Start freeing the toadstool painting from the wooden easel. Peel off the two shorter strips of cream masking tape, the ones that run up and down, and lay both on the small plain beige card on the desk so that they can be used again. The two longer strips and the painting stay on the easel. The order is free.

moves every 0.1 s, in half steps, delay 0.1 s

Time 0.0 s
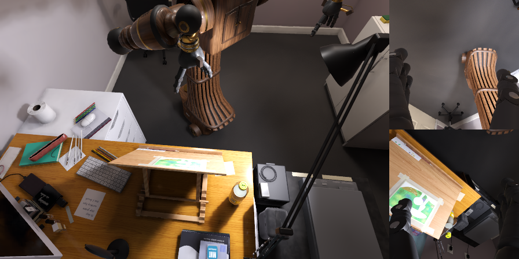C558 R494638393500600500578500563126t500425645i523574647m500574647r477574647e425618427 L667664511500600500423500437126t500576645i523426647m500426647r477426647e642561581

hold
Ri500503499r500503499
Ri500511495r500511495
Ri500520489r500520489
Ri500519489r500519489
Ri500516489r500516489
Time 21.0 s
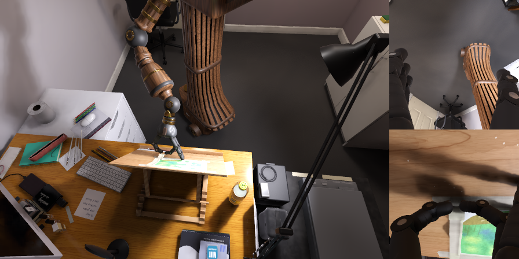C558 R457713350479562425597508479008t500489630i523591638m500515631r477597634e431635458 L667612511500600500423500437126t500576645i523426647m500426647r477426647e642510581

R494502500i500495503r500492505
R493502501i500494504r500493505
Ri500493504
Rt500505496i500495503r500493504
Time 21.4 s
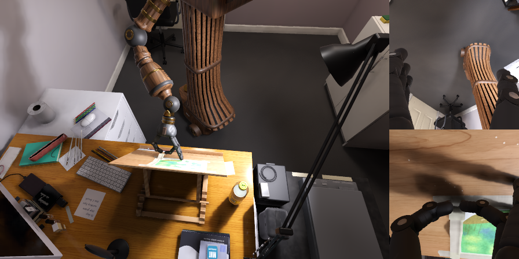C558 R457713350479562424598508480008t500490630i523587641m500515631r477594637e430634458 L667612511500600500423500437126t500576645i523426647m500426647r477426647e642510581

hold
hold
R496502498t500504497i500499500m500492496r500499501
R499500501t500499498i500503498m500496498r500503499
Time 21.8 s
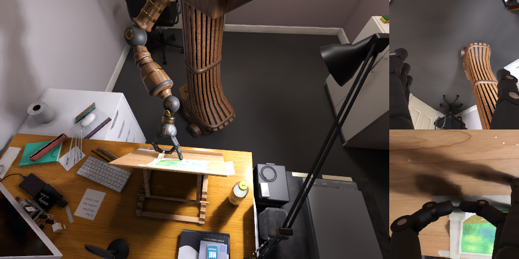C558 R457713350479562424598508480008t500490630i523585642m500515631r477592638e430634458 L667612511500600500423500437126t500576645i523426647m500426647r477426647e642510581

R501500501t500494499i500509494m500500499r500507495
R504500502t500493500i500513491m500502500r500509493
R504498502t500492500i500512491r500508493
R503498503t500492501i500510492m500504502
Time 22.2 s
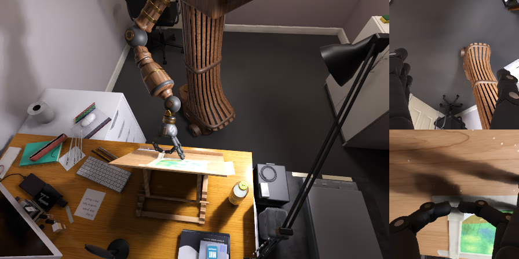C558 R458713350478562425597508479009t500487628i523595635m500513629r477598633e431635458 L667612511500600500423500437126t500576645i523426647m500426647r477426647e642510581

R503498503m500506502
Rt500493501m500507503
Rt500493501m500508503
Rt500493502m500509504
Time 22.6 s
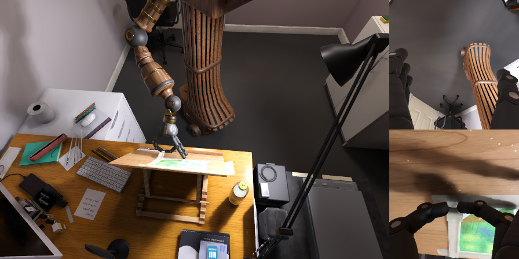C558 R458713351478562425597508479011t500483628i523603629m500512628r477601631e431635458 L667612511500600500423500437126t500576645i523426647m500426647r477426647e642510581

Rt500491502m500513504
R496500501t500491502m500515504
R494498503t500490502m500516504
R496496501t500500501m500512503
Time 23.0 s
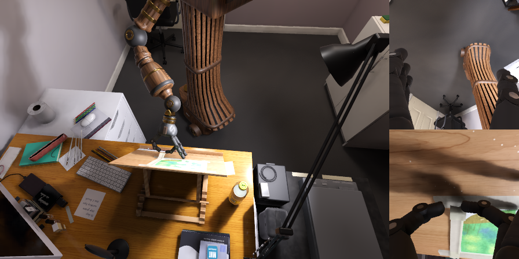C558 R457713351478562425597508478025t500476629i523603629m500519630r477601631e431635458 L667612511500600500423500437126t500576645i523426647m500426647r477426647e642510581

R494498500t500503500m500501500
Rt500505500m500494499
R496500501m500493498
hold
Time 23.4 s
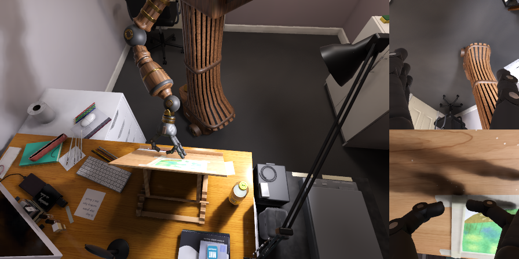C558 R457713351478562425597508478027t500478629i523603629m500523632r477601631e430634458 L667612511500600500423500437126t500576645i523426647m500426647r477426647e642510581

hold
R500498500m500499500
Rm500499500
Rt500495500m500504500
R503502497499498496500
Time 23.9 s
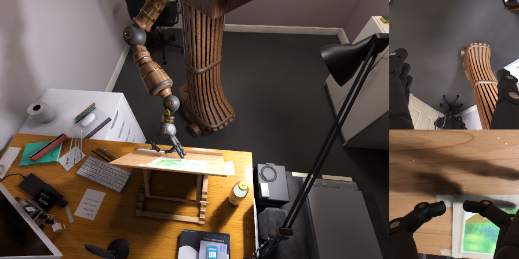C558 R456712351478562425597508478022t500479629i523603629m500520631r477601631e429634458 L667612511500600500423500437126t500576645i523426647m500426647r477426647e642510581

R503504495495496491500
R505506493492496488500
R506508492492494485500
R505506493492494485500
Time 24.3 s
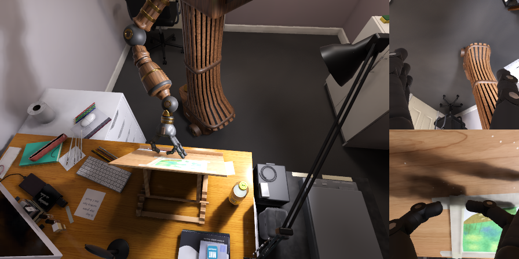C558 R458714350485560422598500481031t500475629i523603629m500524631r477601631e429634458 L667612511500600500423500437126t500576645i523426647m500426647r477426647e642510581

R503506495495496488500
R500508492497498494500
R501508489
R499506490
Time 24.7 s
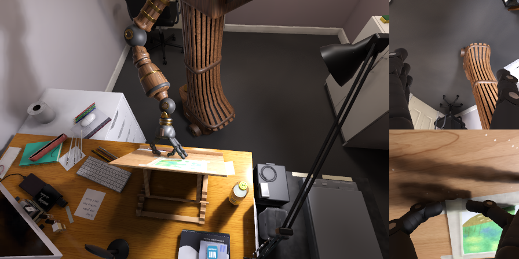C558 R458715348491559420598493484031t500475629i523603629m500524631r477601631e430634459 L667612511500600500423500437126t500576645i523426647m500426647r477426647e642510581

R499504493
R499504496
Rr500502498
R500504497r500503497
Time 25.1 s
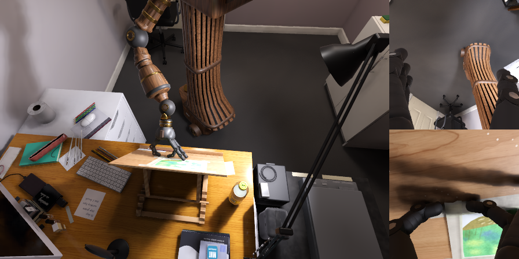C558 R458716347491559419598493484031t500475629i523603629m500524630r477601630e431636458 L667612512500600500423500437126t500576645i523426647m500426647r477426647e642510581

hold
R499502496r500503497
Rr500504496
Rt500504500m500496501r500502498
R499498496t500505500r500501499
R497496494m500496500
